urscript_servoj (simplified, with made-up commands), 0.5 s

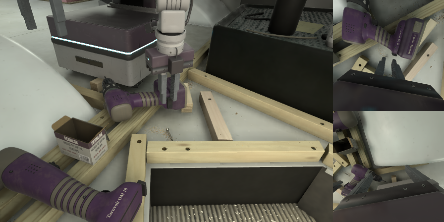R joints -35 45 91 0 44 35, 402 58 274, 0 0 -100, 0 -100 0, 110. L joints 37 64 98 -5 24 -162, 334 405 120, -10 -4 -99, -77 63 5, 22. Torso joints 46. Camera 807 622 435, -74 -35 -57, -44 90 3
right: servoj([-0.6166, 0.7876, 1.5958, 0.0064, 0.7608, 0.6119])
right: rq_move(0)
left: servoj([0.6468, 1.1257, 1.7132, -0.0807, 0.4130, -2.8232])
left: rq_move(205)
set_torso([0.046])

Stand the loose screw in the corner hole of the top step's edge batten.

right: servoj([-0.6168, 0.7886, 1.5942, 0.0062, 0.7626, 0.6122])
left: servoj([0.6470, 1.4002, 1.5102, -0.1063, 0.3315, -2.9370])
